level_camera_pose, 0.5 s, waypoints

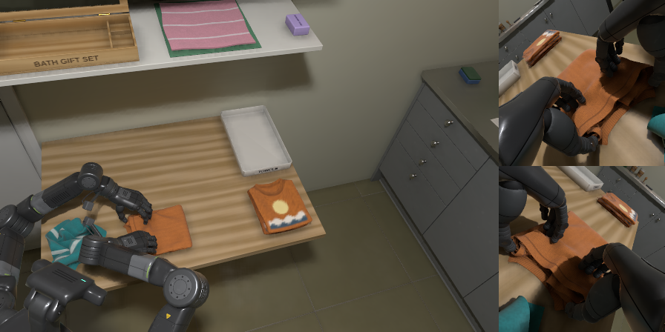R -256 1214 618, 2 98 17, 83 -12 55, 58, tips 15 10 124, 21 84 125, 4 83 125, -13 84 121, -28 86 109. L -285 1214 725, 11 99 -13, -99 12 5, 57, tips 15 -11 124, 22 -83 125, 4 -83 125, -13 -83 122, -28 -86 110. Base. Camera 1244, 7 77 63, 100 -9 0
R436804405502598517583488555058t500500500i500500500m500500500r500500500l500500500 L429803431511599487401512505057t500500500i500500500m500500500r500500500l500500500 B500500500

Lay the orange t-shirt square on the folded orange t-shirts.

R436806405502598517583488555058 L429806431i499500500l500501500
